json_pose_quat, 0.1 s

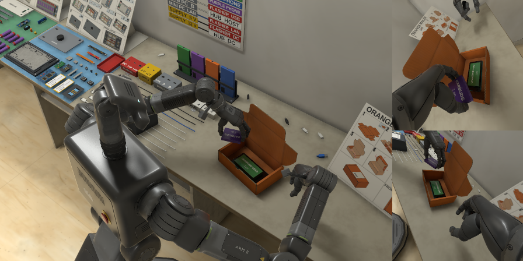R 494 -233 933, -18 18 -97, 71 71 0, 22, tips 15 21 124, 15 72 125, 6 44 74, -10 40 66, -21 39 60. L 513 91 911, 1 -1 -100, -56 83 -1, 69, tips 14 -4 125, 24 -88 126, 6 -88 125, -10 -43 56, -22 -42 51. Base. Camera -350 -838 2299, 41 55 -73, 78 -63 -3
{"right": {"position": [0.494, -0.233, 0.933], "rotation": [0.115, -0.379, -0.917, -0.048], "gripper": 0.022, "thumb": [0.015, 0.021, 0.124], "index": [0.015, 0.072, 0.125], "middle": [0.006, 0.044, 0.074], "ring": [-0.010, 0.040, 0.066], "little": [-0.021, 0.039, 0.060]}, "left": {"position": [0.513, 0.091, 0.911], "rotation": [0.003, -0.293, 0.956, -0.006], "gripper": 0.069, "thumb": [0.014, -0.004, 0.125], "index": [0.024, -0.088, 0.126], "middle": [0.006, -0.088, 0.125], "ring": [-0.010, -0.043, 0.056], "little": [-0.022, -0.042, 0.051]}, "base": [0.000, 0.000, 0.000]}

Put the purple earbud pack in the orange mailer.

{"right": {"gripper": 0.021, "middle": [0.006, 0.044, 0.075], "ring": [-0.010, 0.040, 0.065], "little": [-0.021, 0.039, 0.059]}, "left": {"position": [0.514, 0.062, 0.909], "rotation": [0.003, -0.206, 0.978, -0.009], "gripper": 0.054, "thumb": [0.015, -0.028, 0.123], "index": [0.023, -0.077, 0.125], "middle": [0.006, -0.078, 0.124], "ring": [-0.011, -0.042, 0.056], "little": [-0.021, -0.042, 0.051]}}
